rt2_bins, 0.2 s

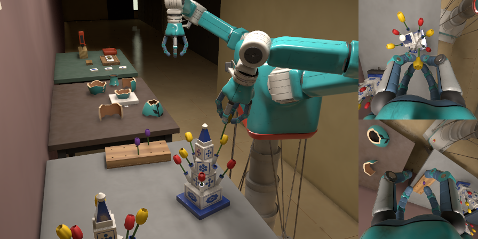R 380 -168 372, 0 -1 -100, -2 100 -1, 39, tips 0 -26 123, 26 0 123, 0 27 123, -26 0 123. L 237 399 318, 20 -30 -93, -51 -84 16, 17, tips 0 15 123, 15 0 123, 0 -15 123, -15 0 123. Base. Camera 386 1239 679, -2 -92 -40, -100 2 0

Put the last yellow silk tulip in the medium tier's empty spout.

0 128 128 128 128 128 128 175 128 128 128 128 128 128 128 128 128 128 128 128 126 151 113 123 123 129 252 128 128 128 128 128 128 128 128 128 128 128 128 128 128 128
